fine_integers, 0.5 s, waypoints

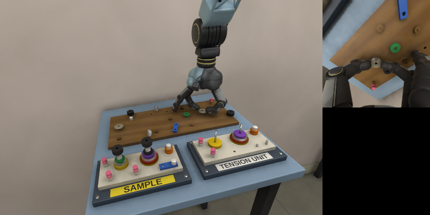R 621 -297 26, 3 1 -100, 98 22 3, 22, tips 0 -24 158, 30 101 173, 0 21 160, -30 111 168. Base. Camera 307 201 382, 64 -59 -50, -71 -70 -8
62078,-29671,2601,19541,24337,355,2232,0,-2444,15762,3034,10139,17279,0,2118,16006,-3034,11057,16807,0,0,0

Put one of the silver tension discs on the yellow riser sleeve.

59336,-26873,5311,20106,23848,354,758,0,-1968,15552,3034,9539,17579,0,1318,15706,-3034,10088,17375,-3,0,0
